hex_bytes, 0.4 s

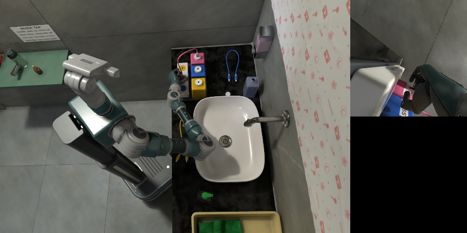R -76 1262 790, 66 31 69, -73 1 69, 15, tips 17 26 106, 17 68 107, 6 43 74, -10 40 66, -22 39 60. Base. Camera 1348, -9 92 38, 100 10 0

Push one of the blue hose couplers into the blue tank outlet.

7A7794677867876836D94800800800800800800800800800800800800800800800800800800
